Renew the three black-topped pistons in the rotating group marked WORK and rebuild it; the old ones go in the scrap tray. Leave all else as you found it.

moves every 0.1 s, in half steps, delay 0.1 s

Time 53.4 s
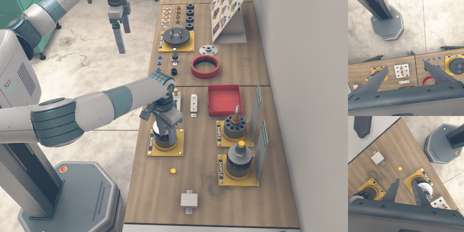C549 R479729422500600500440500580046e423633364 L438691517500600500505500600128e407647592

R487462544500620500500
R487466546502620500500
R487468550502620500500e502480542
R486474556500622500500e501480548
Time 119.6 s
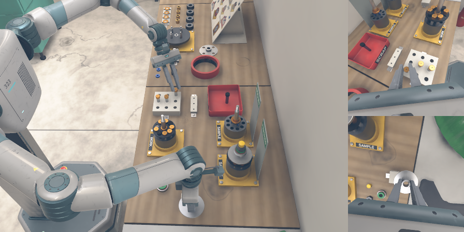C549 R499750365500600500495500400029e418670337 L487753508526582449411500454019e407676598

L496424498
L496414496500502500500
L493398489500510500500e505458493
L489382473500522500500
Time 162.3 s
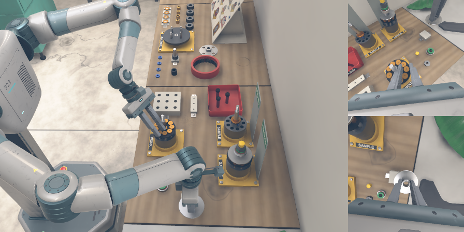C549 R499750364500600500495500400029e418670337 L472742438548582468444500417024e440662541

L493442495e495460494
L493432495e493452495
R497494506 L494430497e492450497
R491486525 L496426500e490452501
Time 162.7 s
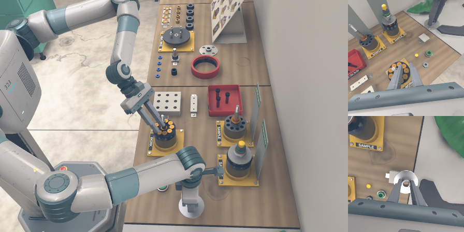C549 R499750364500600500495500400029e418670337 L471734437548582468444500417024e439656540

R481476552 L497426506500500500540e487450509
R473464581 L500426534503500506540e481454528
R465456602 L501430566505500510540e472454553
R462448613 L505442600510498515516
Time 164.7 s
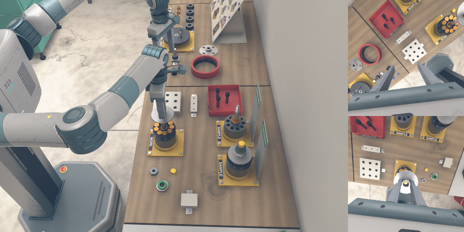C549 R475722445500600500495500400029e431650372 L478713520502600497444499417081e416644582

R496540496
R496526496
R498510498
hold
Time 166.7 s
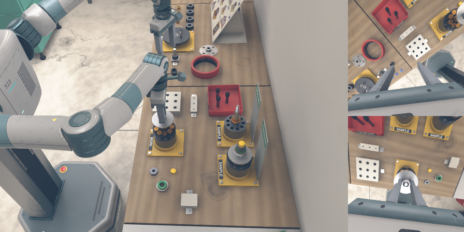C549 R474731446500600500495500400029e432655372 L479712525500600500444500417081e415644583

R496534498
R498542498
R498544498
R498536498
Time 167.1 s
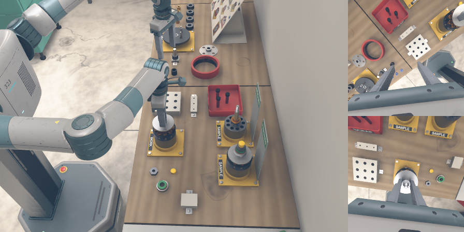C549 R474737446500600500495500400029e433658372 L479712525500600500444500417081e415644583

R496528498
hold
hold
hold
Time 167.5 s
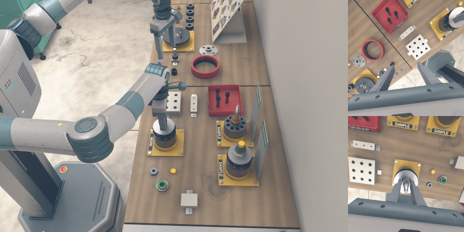C549 R474742446500600500495500400029e433662372 L479712525500600500444500417081e415644583

R498500498500500498521
hold
hold
hold
R498496498
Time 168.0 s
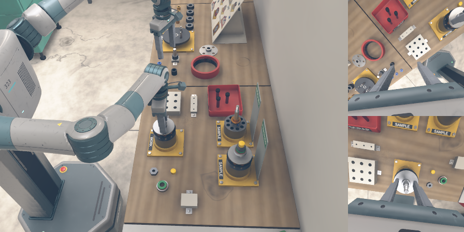C549 R474742446501600500495500400050e433662372 L479712525500600500444500417081e415644583

R498480498
R498458498
R498438498
R498426498
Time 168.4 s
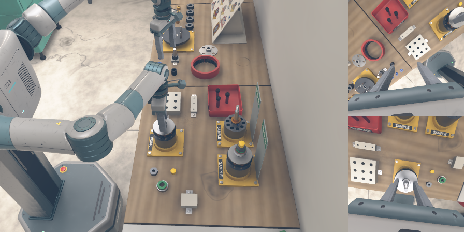C549 R474738446500600500494500400050e433660372 L479712525500600500444500417081e415644583

R496422496
R497422492502500502514e492458499
R496436464
R495454430
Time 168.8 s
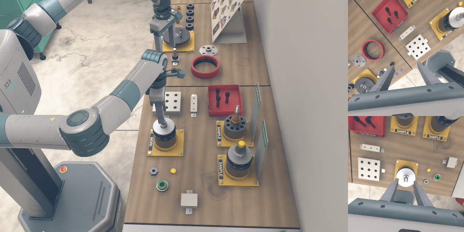C549 R474726445500600500495500400064e432654371 L479712525500600500444500417081e415644583

R493484398500500500500
R491510382
R493534380
R491550382
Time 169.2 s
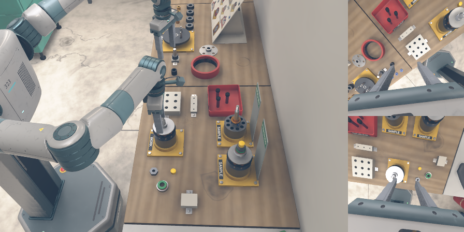C549 R473723429500600501495501400064e427651359 L479712525500600500444500417081e415644583

R494560388e469536421
R493568394
R493576400
R492586408
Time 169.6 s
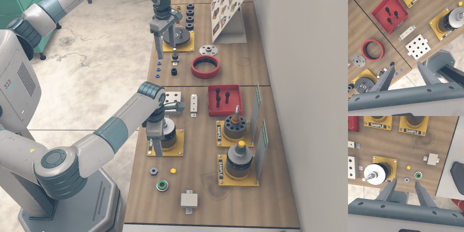C549 R472734411500600500495500400064e421657344 L479712525500600500445500417081e415644583

R493596418
R495604430
R496610448
R498610464e495556488
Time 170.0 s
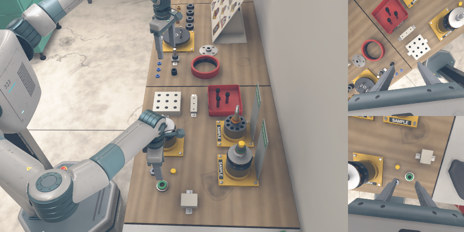C549 R471750398500600500495500400064e416666335 L479712525500600500444500417081e415644583

R498588482
R497560492
R498530498
hold
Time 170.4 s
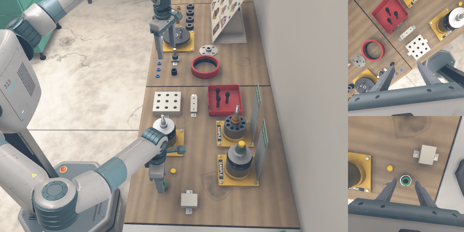C549 R471765394500600500495500400064e416674333 L479712525500600500444500417081e415644583

hold
R498498500
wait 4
R498498502
hold
R500498502
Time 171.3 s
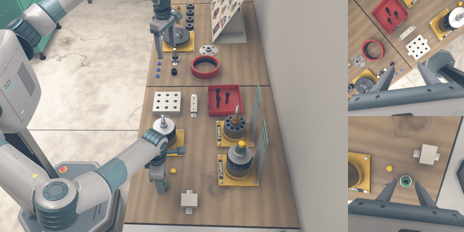C549 R471766394500600500495500400064e416675333 L479712525500600500444500417081e415644583

hold
hold
hold
R496510500
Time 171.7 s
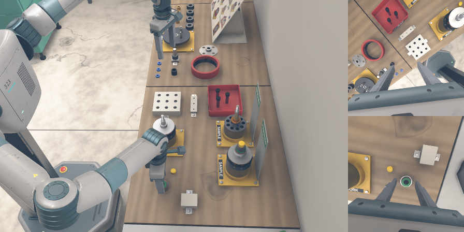C549 R472766395500600500495500400064e416675334 L479712525500600500444500417081e415644583

R496522500
R496532498
R498534498
R498524498
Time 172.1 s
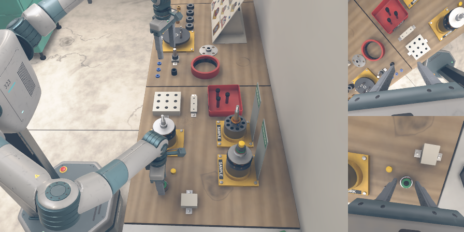C549 R471769395500600500495500400064e416676334 L479712525500600500444500417081e415644583

hold
hold
hold
R498498500500502500460
R498498500500502500460
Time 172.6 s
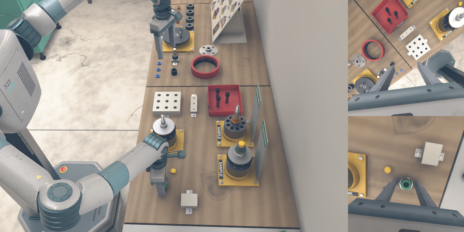C549 R472772395500600500495500400064e416678334 L479712525500600500444500417081e415644583

R498498500500500500460
R498498500500500500490
R498498500500500500490
R498498498500500500490
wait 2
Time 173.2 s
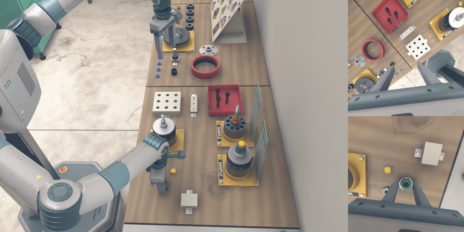C549 R472772395500600500494500400045e417678334 L479712525500600500444500417081e415644583

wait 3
R498480500
R498456502
R499420508
R498394514
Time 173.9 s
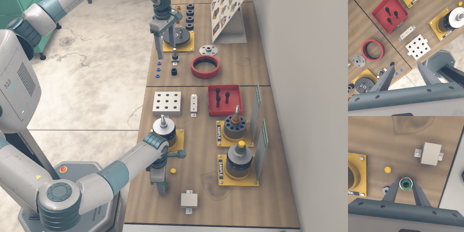C549 R472770394500600500494500400045e416677334 L479712525500600500444500417081e415644583

R497380530e507438513
R499376544e515436527
R501382562e523438542
R502390576e528444553
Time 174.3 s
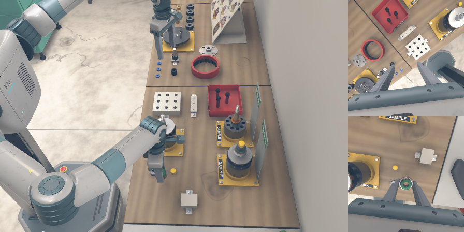C549 R472752399500600500494500400045e417667335 L479712525500600500444500417081e415644583

R501400588e533448567
R500408597e534448575
R501416604
R502426610
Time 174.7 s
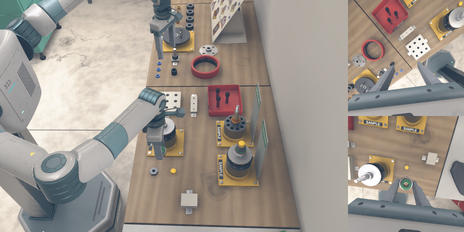C549 R472734412500600500494500400045e422658344 L479712525500600500444500417081e415644583

R502436616
R503450620
R502474616
R501500604
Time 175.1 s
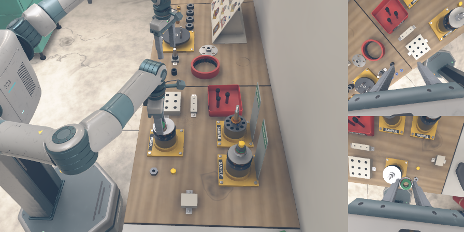C549 R474723432500600500494500400045e428651360 L479712525500600500444500417081e415644583

R502524572
R500540536
R499544508
R498540498
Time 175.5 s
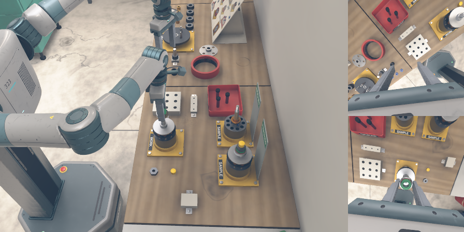C549 R474725446500600500494500400045e432653372 L479712526500600500445500417081e415644583

R498526496
hold
hold
hold
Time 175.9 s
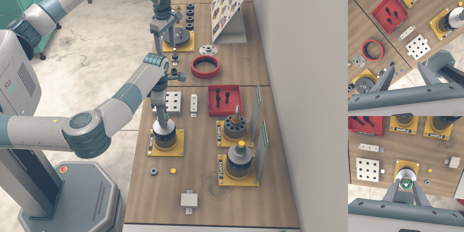C549 R474731446500600500494500400045e432656372 L479712525500600500444500417081e415644583

hold
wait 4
R498496496
hold
hold
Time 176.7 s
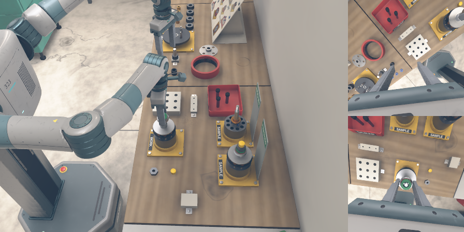C549 R474731446500600500494500400045e432656372 L479712525500600500444500417081e415644583

R498500496
hold
R496506498e500498504
R496510498e503506506
R498522498e502512504
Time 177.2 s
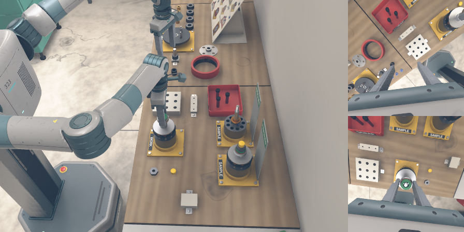C549 R474732446500600500494500400045e432656371 L479712525500600500444500417081e415644583

R498532498
R498540498
R498540498
R498530498
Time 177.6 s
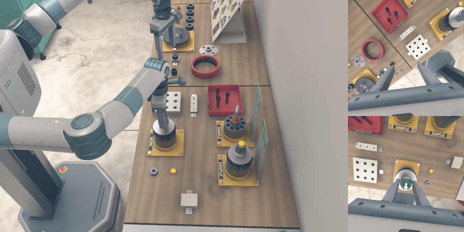C549 R474736446500600500494500400045e433658372 L479712525500600500445500417081e415644583

R498520498
R498510496
R498500496
R498498496
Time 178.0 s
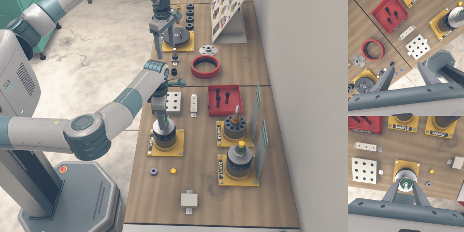C549 R474738446501600500494500400045e433659372 L478712525500600500444500417081e415644583

hold
hold
hold
hold
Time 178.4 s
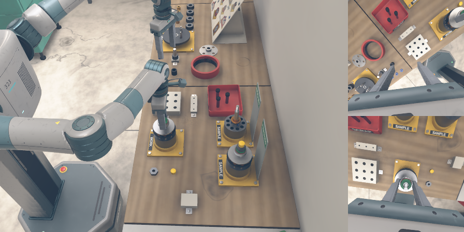C549 R474738446500600500494500400045e433659372 L479712525500600500444500417081e415644583

hold
R498498498500500500519
hold
hold
hold
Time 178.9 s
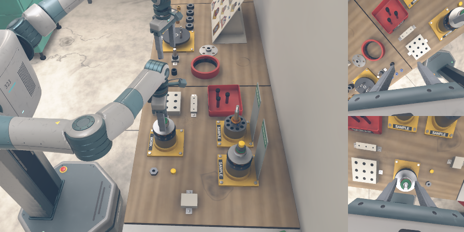C549 R474738446500600500494500400064e433659372 L479712525500600500444500417081e415644583

R496486498
R496462498
R498436498
R498418498
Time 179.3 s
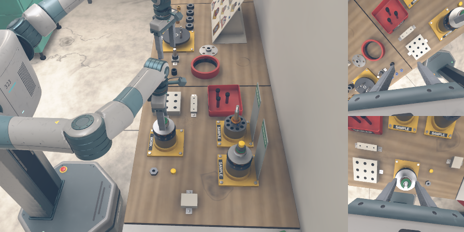C549 R474735446500600500494500400064e433658372 L479712525500600500444500417081e415644583

R492424481500500498482
R480446448
R471480415
R465514395e470506405
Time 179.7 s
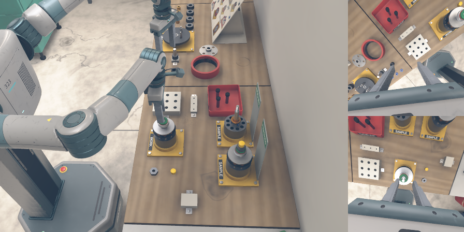C549 R473723441501600500494500400046e431652369 L479712526500600500444500417081e415644583

R462546391e470524405
R465568399e470536411
R466584411e474550422
R471596421e474556430
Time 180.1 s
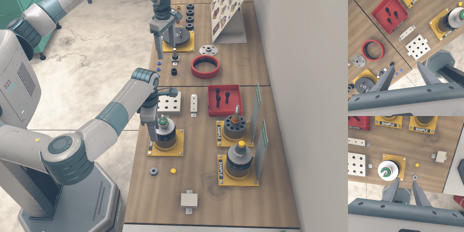C549 R467731424501600500494500400046e425654352 L479712525500600500444500417081e415644583

R475604434e480562446
R480612446e486562461
R484618460
R489620473
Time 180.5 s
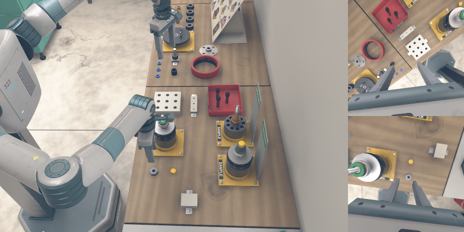C549 R463749413501600500494500400046e421663342 L479712525500600500445500417081e415644583

R492604485
R497576492
R498546496
hold
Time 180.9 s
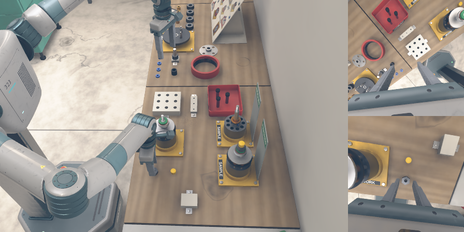C549 R462766411500600500494500400046e420673340 L479712525500600500444500417081e415644583

hold
hold
R498498500
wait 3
R498498500
hold
hold
R498516500
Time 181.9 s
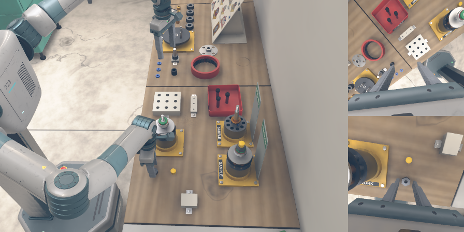C549 R462767411501600500494500400046e421675340 L479712525500600500444500417081e415644583

R498530500
R498530500
hold
R498504500500498500500
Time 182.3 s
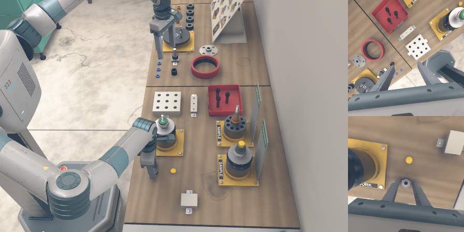C549 R462771411500600500494500400046e421677341 L479712525500600500444500417081e415644583

R498498500
R498498500500500500460
R498498500500500500460
R498498500500500500460
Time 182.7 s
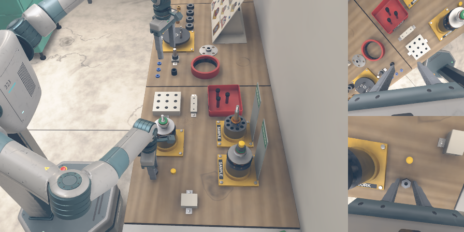C549 R462772411500600500495500400041e421678341 L479712525500600500444500417081e415644583

hold
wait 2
R498478500
R498456500
R500420504e498454496
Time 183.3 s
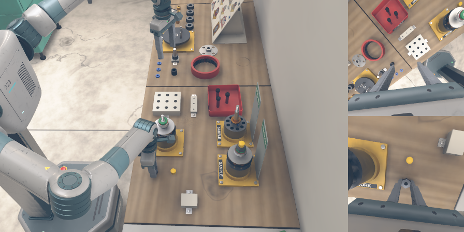C549 R462772411500600500495500400029e421678341 L479712525500600500444500417081e415644583

R501396508e500438502
R504378518500498500500
R507374529
R511374545500496500500
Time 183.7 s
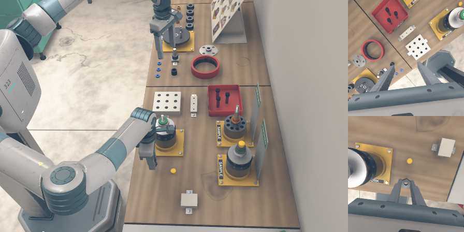C549 R463756412501600500495500400029e421668341 L479712525500600500444500417081e415644583

R516380557500496500500
R522388570500496500500
R525396580500496500500
R528408592e530452589
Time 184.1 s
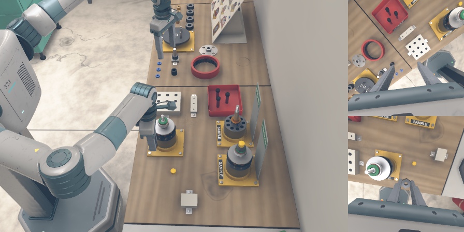C549 R466736421500600500497500400029e423658348 L479712525500600500444500417081e415644583

R529422599500496500500e531458601
R531446601
R529474598
R519500568
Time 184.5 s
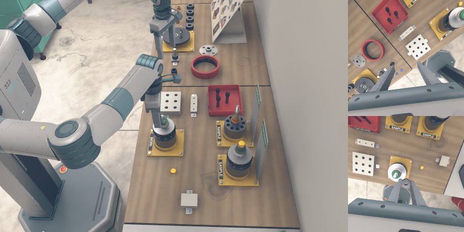C549 R471723437500600500499500400029e429650363 L479712525500600500444500417081e415644583

R510518535
R503518508
hold
hold
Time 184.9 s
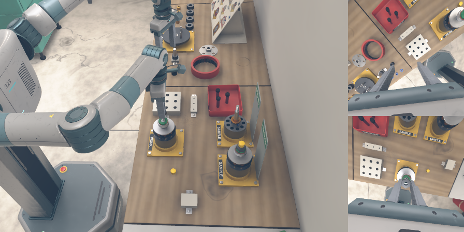C549 R475724446500600500499500400029e432652372 L479712526500600500445500417081e415644583

hold
hold
hold
R496500498
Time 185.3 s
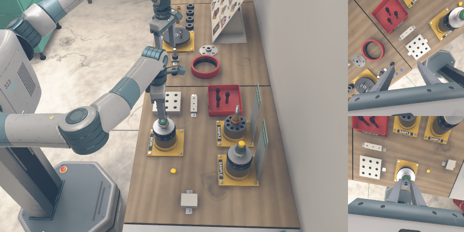C549 R474725446500600500499500400029e432652372 L479712525500600500444500417081e415644583

hold
R496506498
R498508498
R498512498
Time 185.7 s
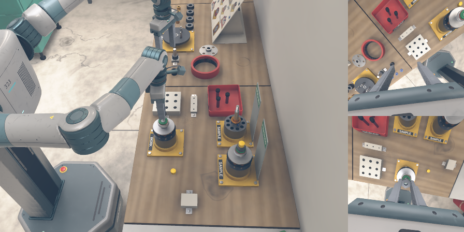C549 R474725446500600500499500400029e432652372 L479712525500600500445500417081e415644583

R498510498
R498508498
hold
hold
